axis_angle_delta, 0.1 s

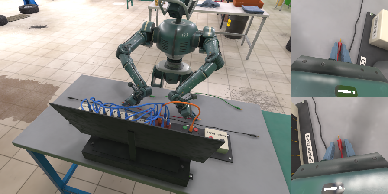R 509 -243 16, -12 -71 -69, -99 15 1, 32. L 521 219 16, -9 70 -71, 99 13 0, 12. Base. Camera 1279 110 779, -73 -20 -65, -27 96 1

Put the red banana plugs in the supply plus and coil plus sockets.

right position: 0.0 0.0 -0.1; rotation: 0.62 0.78 0.08 0.2; gripper: 0.0
left position: 0.0 0.0 -0.1; rotation: -0.92 0.34 -0.20 0.1; gripper: 0.0
base: 0.0 0.0 0.0
